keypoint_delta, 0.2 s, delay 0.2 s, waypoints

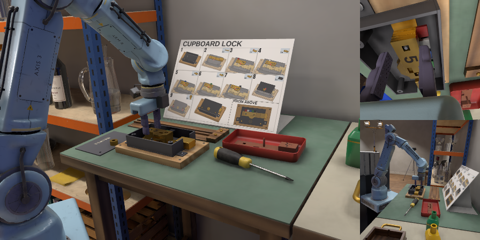R -91 312 893, 0 100 0, 58 0 82, 40. Base. Camera 375, -2 32 95, 100 7 0

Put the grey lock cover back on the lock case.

R498494503499499494505500501
